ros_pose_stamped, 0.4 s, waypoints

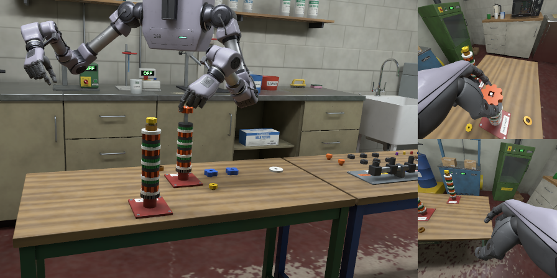R 483 -317 323, -18 42 -89, 95 31 -5, 40, tips 15 9 124, 24 84 126, 5 43 74, -11 40 66, -27 38 59. L 457 234 271, -12 -44 -89, -99 16 5, 30, tips 16 -14 125, 23 -73 125, 5 -45 62, -12 -43 56, -28 -41 51. Base. Camera 1703 708 493, -93 -29 -24, -31 95 6
right_pose: {position: {x: 0.4834, y: -0.3167, z: 0.3230}, orientation: {x: -0.575, y: -0.784, z: -0.118, w: 0.202}}
right_gripper: {position: 0.0399}
right_thumb: {thumb_x: 0.0152, thumb_y: 0.0086, thumb_z: 0.1243}
right_index: {index_x: 0.0238, index_y: 0.0836, index_z: 0.1255}
right_middle: {middle_x: 0.0050, middle_y: 0.0432, middle_z: 0.0741}
right_ring: {ring_x: -0.0113, ring_y: 0.0400, ring_z: 0.0658}
right_little: {little_x: -0.0271, little_y: 0.0377, little_z: 0.0594}
left_pose: {position: {x: 0.4569, y: 0.2335, z: 0.2710}, orientation: {x: 0.632, y: -0.738, z: 0.134, w: 0.193}}
left_gripper: {position: 0.0296}
left_thumb: {thumb_x: 0.0160, thumb_y: -0.0145, thumb_z: 0.1245}
left_index: {index_x: 0.0228, index_y: -0.0729, index_z: 0.1254}
left_middle: {middle_x: 0.0050, middle_y: -0.0453, middle_z: 0.0622}
left_ring: {ring_x: -0.0118, ring_y: -0.0429, ring_z: 0.0560}
left_little: {little_x: -0.0278, little_y: -0.0406, little_z: 0.0511}
base: {forward: 0.0000, left: 0.0000, turn_left: 0.000}

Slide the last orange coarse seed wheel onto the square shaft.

right_pose: {position: {x: 0.4828, y: -0.3168, z: 0.3239}, orientation: {x: -0.575, y: -0.784, z: -0.118, w: 0.202}}
right_gripper: {position: 0.0395}
right_thumb: {thumb_x: 0.0151, thumb_y: 0.0087, thumb_z: 0.1243}
right_index: {index_x: 0.0233, index_y: 0.0839, index_z: 0.1255}
right_middle: {middle_x: 0.0050, middle_y: 0.0433, middle_z: 0.0734}
right_ring: {ring_x: -0.0114, ring_y: 0.0404, ring_z: 0.0660}
left_pose: {position: {x: 0.4569, y: 0.2335, z: 0.2330}, orientation: {x: 0.636, y: -0.735, z: 0.135, w: 0.192}}
left_gripper: {position: 0.0138}
left_thumb: {thumb_x: 0.0171, thumb_y: -0.0257, thumb_z: 0.1234}
left_index: {index_x: 0.0218, index_y: -0.0628, index_z: 0.1235}
left_middle: {middle_x: 0.0050, middle_y: -0.0448, middle_z: 0.0625}
left_ring: {ring_x: -0.0116, ring_y: -0.0420, ring_z: 0.0559}
left_little: {little_x: -0.0276, little_y: -0.0407, little_z: 0.0511}
